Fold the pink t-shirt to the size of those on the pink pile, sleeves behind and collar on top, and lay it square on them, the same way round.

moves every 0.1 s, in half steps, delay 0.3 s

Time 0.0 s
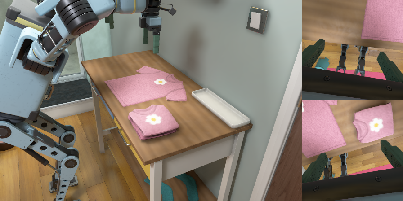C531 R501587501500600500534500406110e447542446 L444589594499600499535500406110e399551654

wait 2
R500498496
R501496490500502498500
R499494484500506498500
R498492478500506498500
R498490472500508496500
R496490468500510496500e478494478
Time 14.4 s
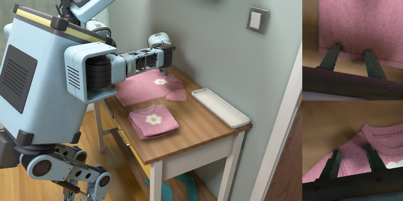C531 R521661599523597512546500411050e513600516 L446662560500600500546500411051e400584617

R504504494498500500493 L502504494500500500490
R504504494 L502504494500500500495
R504504494500500500495 L502504496500500500497
R505504492 L502504496
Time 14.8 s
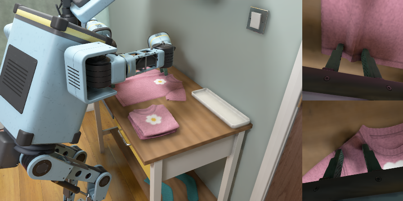C531 R522661598523596512546500411034e514600515 L447662559500600500546500411032e401584616

R504506494500500500495 L504504494500500500494
R504506494 L504504494
R504504494498500500495 L502504494500500500495
R505504492 L502504494
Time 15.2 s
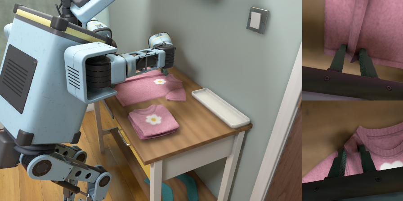C531 R522661597523596512546500411024e515600514 L447662558500600500546500411023e402584616

R504506494500500500495 L502504494500500500495
R506504494 L502504494
R504504494500500500496 L502504494500500500496
R505506492 L504504494
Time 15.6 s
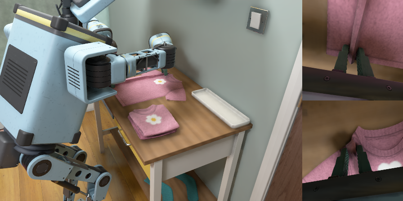C531 R523661596523597512546500411014e516600513 L448662557500600500546500411014e403584615

R504506494498500500497 L504504496498500502497
R504504494 L502504496
R504504494 L502504496500500500503
hold
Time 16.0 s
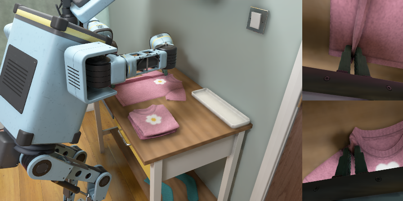C531 R523661595523596513546501411005e517600512 L448662556500600500546500411004e405584614

hold
L500504500500500500495
hold
hold
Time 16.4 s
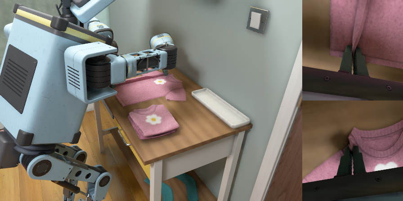C531 R523661594523597512546500411005e518600512 L449662555500600500546500411005e405585614

hold
R502506498500500500500
hold
hold
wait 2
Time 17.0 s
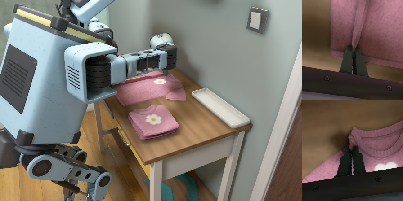C531 R523661594523597512546500411005e518600511 L449662555500600500546500411004e405584614

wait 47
R504500496 L500498496
R507492492 L502492494
R509480489 L505480488
R509468485 L507468484
R511460481 L510458479
R514456477e520470479 L512456475e517470483
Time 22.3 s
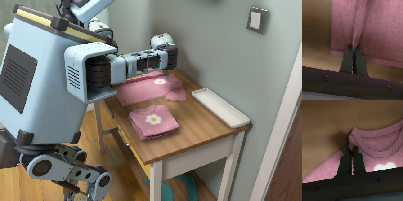C531 R524661594523597512546500411005e519600511 L449661555500600500546500411004e406584614

R516452473 L514454471498500500500e518468479
R516454469498500500500 L514454469
R516456467496500500500 L514456467496500500500
R518460467494500498500 L516458467494500498500
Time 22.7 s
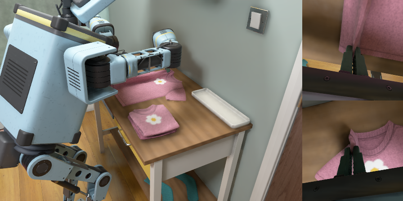C531 R527652590523597512546500411005e522595506 L451653550500600500546500411004e409579611

R518462467494500498500 L518460467494500498500
R516462467494500498500 L518462467494500498500
R518464467494500498500 L517464465494500498500
R519464465494500496500 L517466465494500498500
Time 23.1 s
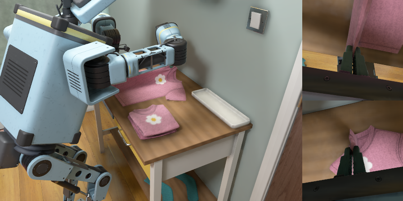C531 R530643582524597510546498411005e526590501 L454643543501600498546497411004e412574607

R519466463494500496500 L519468463494500496500
R519468465494500498500 L519468463492500495500
R521468463492502497500 L519468463492500497500
R519470463492500497500e508478477 L519470463494500498500e518484475
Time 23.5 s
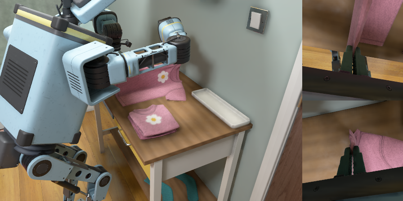C531 R534634575526596506546493412005e529586495 L458635536503600494546493411004e416571603

R519474465494500498500e508478475 L519474463494500498500e518486475
R519476465494500498500 L519474463494500498500e515492481
R516480469494500498500 L516480469494500498500e513494483
R514484475496500498500 L512484475494500498500
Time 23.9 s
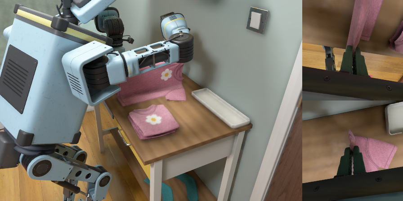C531 R538627567528596502546488412005e531582490 L463628528505599489546488412004e420568599

R509488483498500498500 L507490484496500498500
R505492490498500498500 L505496492
hold
R502500498
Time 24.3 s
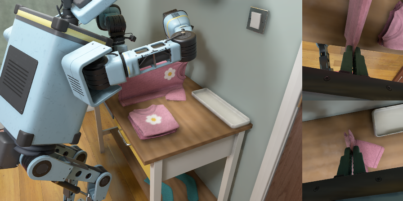C531 R542623560530595498546484412005e533579485 L466624521507599485546484412004e423567595

hold
hold
hold
hold
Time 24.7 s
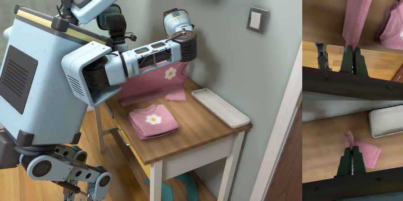C531 R542622559530595497546483413005e533579484 L467623520507599485545483413004e423567594

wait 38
R500504502 L498502500
R500508504498500500500 L498508502498500498500
R498516506496500498500 L498516506496500498500
R495520508 L495520508
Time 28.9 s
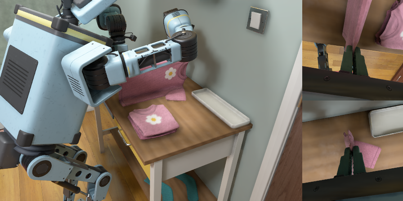C531 R542622559530595497545483413005e533579484 L467623520507599485545483413004e423567594

R495522510496500498500 L493522512496500498500
R493524514496500498500 L493524516496500498500
R489522519496500498500 L488524521496500498500
R488520525 L486520525496500500500
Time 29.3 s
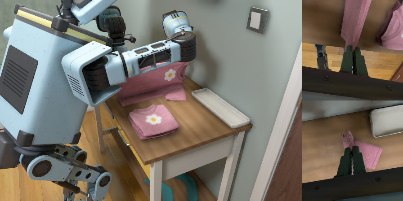C531 R542625560531595496545481413005e533580486 L466626521508598484545481413004e423569596

R486516529498500498500 L484516531496500500500
R484516531498500498500 L483516535
R482516533498500498500 L481518535498500498500
R484516533 L484518533498500498500
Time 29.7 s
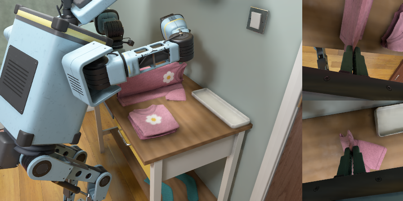C531 R540630564532594493545478413005e531582491 L464631526510598481545478413004e419573602

R484518531498500500500e479502535 L484518531496500498500e468508524
R486520529 L486520527e468510526
R486522529498498498500 L486522527496500498500
R486526527 L486524525496500500500
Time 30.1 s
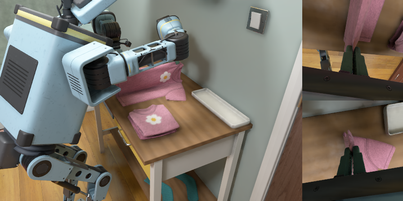C531 R536634571534594492545476414005e527584499 L460635533511597479545476414004e412577608

R486524527498500498500 L486522525496500498500
R486526527 L486524525496500498500
R486526527 L488524525496500498500
R486528527 L488526525496500498500
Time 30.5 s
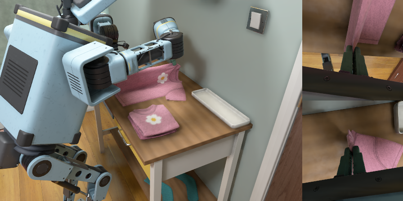C531 R533638577534593490545475414005e522586506 L457639539512596476545473415004e405580613

R486528525498500498500 L486526525496500498500
R486528525 L486526525496500498500
R486528525 L486526525
R488528525498500500500 L488528525498500500500
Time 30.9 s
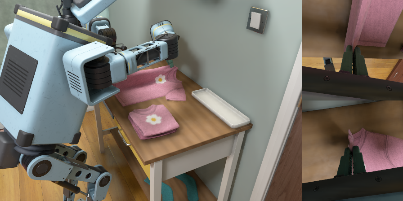C531 R530644583534593490544474414005e517589512 L454645544514595474544470415004e398585618

R488528525 L486530523
R486528525 L486530525498500500500
R488526523500500498500 L486530525498500498500
R488526523 L486528525
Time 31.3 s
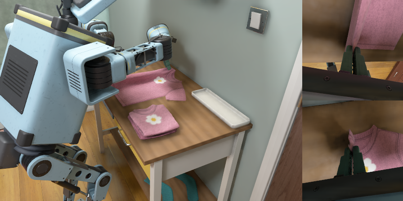C531 R527650589535593488544472415005e511593519 L451651550515595471544468416004e391590621

R488522523 L488522523
R488516521 L490516521e480500504
R493512516 L491512517
R495506510 L493506512
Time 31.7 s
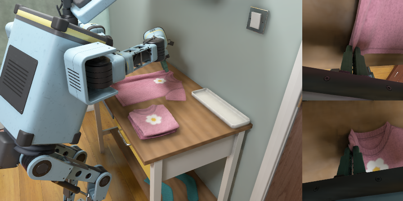C531 R524657594536593487544471415005e504598524 L448657555516594470543466416004e384594623

hold
L500502500
hold
R500500500498500500500
